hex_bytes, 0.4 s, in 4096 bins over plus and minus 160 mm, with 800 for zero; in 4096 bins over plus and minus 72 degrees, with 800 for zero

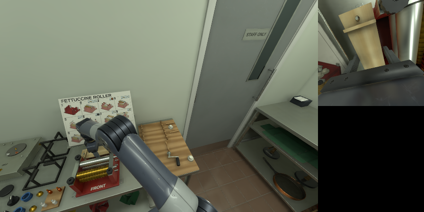R -380 661 419, 0 100 0, 26 0 -97, 72. Base. Camera 749, 0 59 81, 100 0 0

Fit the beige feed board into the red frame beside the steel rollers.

7FF8026248008008005588028007FF
